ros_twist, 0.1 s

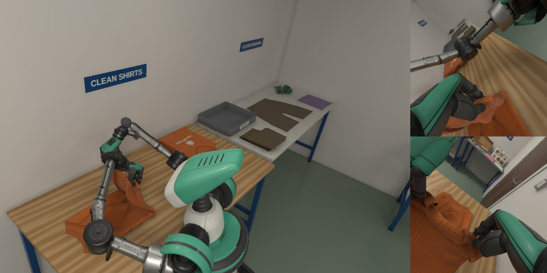R 602 -217 1047, 1 1 -100, 37 93 2, 0, tips 16 37 124, 23 52 126, 3 52 126, -12 47 122, -28 49 109. L 427 -138 1046, -1 -1 -100, 37 93 -1, 1, tips 15 -36 125, 23 -52 126, 3 -53 126, -13 -48 121, -28 -49 109. Base. Camera -82 810 1964, 19 -84 -51, -95 -28 11

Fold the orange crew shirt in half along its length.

right_twist: {linear: {x: 0.044, y: 0.110, z: -0.043}, angular: {x: 0.00, y: 0.00, z: 0.00}}
right_gripper: {position: 0.000}
right_thumb: {thumb_x: 0.000, thumb_y: 0.000, thumb_z: 0.000}
right_index: {index_x: 0.000, index_y: 0.000, index_z: 0.000}
right_middle: {middle_x: 0.000, middle_y: 0.000, middle_z: 0.000}
right_ring: {ring_x: 0.000, ring_y: 0.000, ring_z: 0.000}
right_little: {little_x: 0.000, little_y: 0.000, little_z: 0.000}
left_twist: {linear: {x: 0.039, y: 0.105, z: -0.051}, angular: {x: 0.00, y: 0.00, z: 0.00}}
left_gripper: {position: 0.000}
left_thumb: {thumb_x: 0.000, thumb_y: 0.000, thumb_z: 0.000}
left_index: {index_x: 0.000, index_y: 0.000, index_z: 0.000}
left_middle: {middle_x: 0.000, middle_y: 0.000, middle_z: 0.000}
left_ring: {ring_x: 0.000, ring_y: 0.000, ring_z: 0.000}
left_little: {little_x: 0.000, little_y: 0.000, little_z: 0.000}
cmd_vel: {linear: {x: 0.000, y: 0.000}, angular: {z: 0.00}}
